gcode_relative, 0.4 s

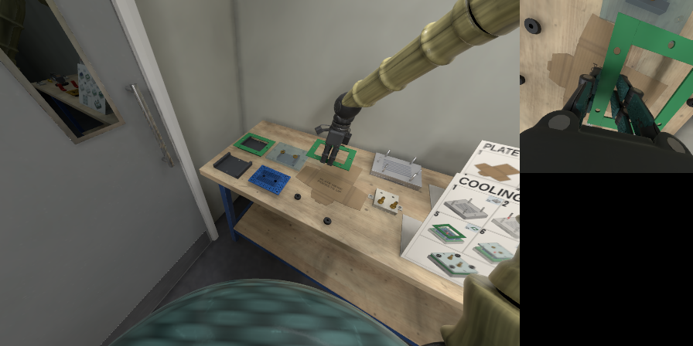R 725 -272 121, 1 1 -100, 86 -51 0, 28. Base. Camera 132 3 596, 72 3 -70, 4 -100 0

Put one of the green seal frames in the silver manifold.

G91 G1 X-2.5 Y-93.6 Z0.4 A0.0 B0.0 C0.0 S0.3
